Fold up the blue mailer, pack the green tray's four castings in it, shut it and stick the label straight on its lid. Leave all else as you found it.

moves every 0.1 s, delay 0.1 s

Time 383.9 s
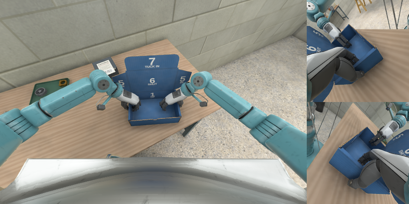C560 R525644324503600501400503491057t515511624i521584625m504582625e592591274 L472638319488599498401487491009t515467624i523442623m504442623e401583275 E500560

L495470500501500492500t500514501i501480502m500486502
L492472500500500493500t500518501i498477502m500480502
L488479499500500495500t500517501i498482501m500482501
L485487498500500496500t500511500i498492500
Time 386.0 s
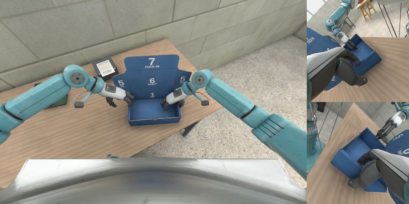C560 R526638323506600500401506491057t515511624i521582625m504583625e594588275 L463623318501600500400501490049t515485624i521421625m504420625e388576268 E500560

R501458500 L464490514500487500500t500493500i500505500m500502500
R509464501500502500500 L453500519500483500500t500499500i500502500m500502500
R525473502500504501500 L449502521500481500500t500495500i500503500
R542484503499506502500 L448502521500481500500t501488498i500508499m500506499
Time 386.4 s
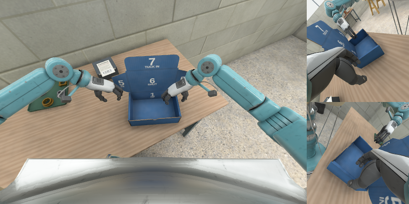C560 R528623323507600501401507492060t515510624i521584626m504585625e597585277 L450620323500600500403501474043t515481624i521424625m504422625e382571264 E500560

R552493503499508503500 L448502521500481500500t500501500i500501500m500501500
R555498503500509503500 L448503521501481500500
R556499503500509503500 L448502521501481500500
R555499503500508503500 L448503521500482500500e493490494
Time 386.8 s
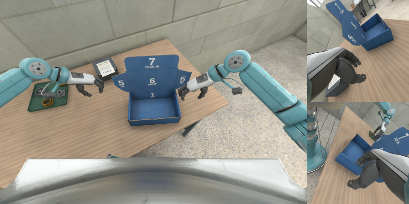C560 R551618325502600500400502505060t515510624i521584626m504585625e613578267 L425620333501600501416501446040t515480624i521426625m504424625e376565256 E500560

R553500503500508503500 L448502522500482500500t500501500
R545500503500507503500 L449502521501482500500
R533500502500505502500e513488488 L452502520501482500500
R519500501500503500500 L459502517500485500500
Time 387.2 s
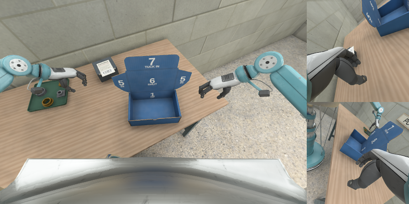C560 R569618326498600500401498515060t515510624i521584626m504585625e620574260 L406621341501600501431502428042t515482624i521425625m504424625e374563256 E500560

R508500501 L469501513500489500500
L481502507500493500500
R500501500500500500500 L492501503
hold
